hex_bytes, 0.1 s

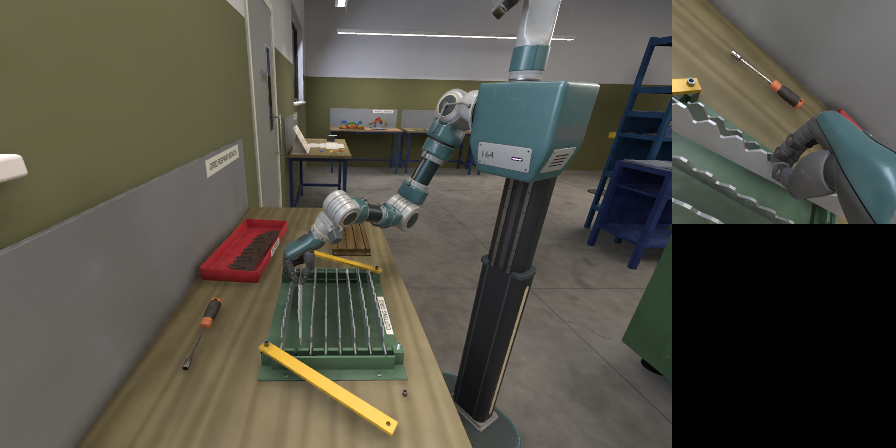R -86 444 692, -1 100 2, -100 -1 -5, 0, tips 15 41 124, 24 51 126, 6 52 125, -10 42 56, -22 42 51. Base. Camera 553, 1 38 93, 100 -2 0

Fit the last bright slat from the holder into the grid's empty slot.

7F88038358047F6810FFF8008008008008008008008008007FC80F7FC800800800800800800
